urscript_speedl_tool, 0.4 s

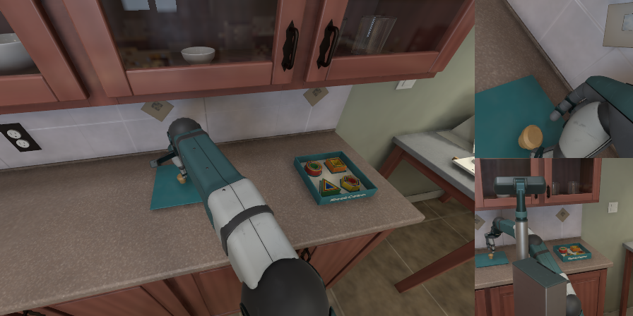R -190 457 461, 0 100 0, -49 0 87, 28, tips 16 17 125, 15 77 125, 6 44 75. Base. Head 62 41. Camera 1438, 0 66 75, 100 0 0

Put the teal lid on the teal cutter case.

speedl(in_tool([0.014, -0.003, 0.052, 0.00, 0.00, -0.02]), a=5)
rq_move(223)
set_thumb([0.000, 0.032, 0.000])
set_index([-0.001, -0.030, 0.000])
set_middle([0.000, 0.000, 0.000])
set_base([0.000, 0.000, 0.000])
set_head([0.00, 0.00])
